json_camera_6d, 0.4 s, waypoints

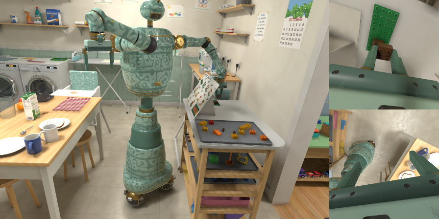R -309 -205 973, -5 93 37, -79 19 -58, 110. L 470 -126 1789, -4 92 39, 100 0 9, 30. Base. Camera 610, 5 -93 -37
{"right": {"position": [-0.309, -0.205, 0.973], "rotation": [0.605, 0.323, -0.727, -0.795, 0.193, -0.576], "gripper": 0.110}, "left": {"position": [0.470, -0.126, 1.789], "rotation": [-0.082, -0.387, 0.918, 0.996, 0.004, 0.091], "gripper": 0.030}, "base": [0.000, 0.000, 0.000]}

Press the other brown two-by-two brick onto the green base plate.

{"right": {"position": [-0.308, -0.204, 0.972], "rotation": [0.605, 0.323, -0.728, -0.795, 0.193, -0.575], "gripper": 0.110}, "left": {"position": [0.471, -0.125, 1.789], "rotation": [-0.082, -0.389, 0.918, 0.996, 0.005, 0.091], "gripper": 0.000}, "base": [0.000, 0.000, 0.008]}
